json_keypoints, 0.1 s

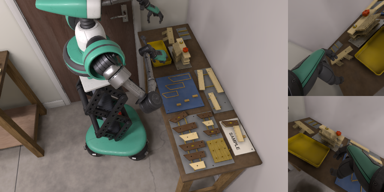R 388 -30 976, 4 28 -96, 100 -9 2, 37, tips 15 20 124, 24 71 125, 7 73 126, -10 40 66, -22 39 59. L 526 325 1002, -1 0 -100, -92 40 1, 67, tips 15 -6 124, 24 -88 125, 7 -88 125, -10 -40 66, -21 -39 60. Base. Camera -81 -979 2033, 20 55 -81, 92 -40 -4
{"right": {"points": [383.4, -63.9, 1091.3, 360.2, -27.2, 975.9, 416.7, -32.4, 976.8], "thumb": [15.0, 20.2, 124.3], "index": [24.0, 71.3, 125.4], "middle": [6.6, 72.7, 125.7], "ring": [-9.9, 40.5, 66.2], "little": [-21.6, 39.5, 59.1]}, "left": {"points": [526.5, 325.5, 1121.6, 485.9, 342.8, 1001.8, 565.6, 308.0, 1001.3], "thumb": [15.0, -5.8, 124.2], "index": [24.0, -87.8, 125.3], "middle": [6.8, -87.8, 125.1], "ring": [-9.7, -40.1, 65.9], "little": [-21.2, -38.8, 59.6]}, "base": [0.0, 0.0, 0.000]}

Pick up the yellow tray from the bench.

{"right": {"points": [378.6, -54.4, 1076.0, 362.7, -1.6, 966.8, 410.1, -7.0, 967.7], "thumb": [15.0, 25.3, 124.3], "index": [24.0, 67.7, 125.3], "middle": [6.6, 67.7, 125.7], "ring": [-9.9, 40.5, 66.0], "little": [-21.4, 39.5, 59.1]}, "left": {"points": [526.4, 325.5, 1121.5, 485.9, 342.7, 1001.8, 565.4, 308.1, 1001.3], "thumb": [14.9, -6.0, 124.2], "index": [24.0, -87.6, 125.3], "middle": [6.7, -88.1, 125.1], "ring": [-9.8, -40.0, 65.9], "little": [-21.1, -38.9, 60.0]}, "base": [0.1, 0.0, 0.000]}
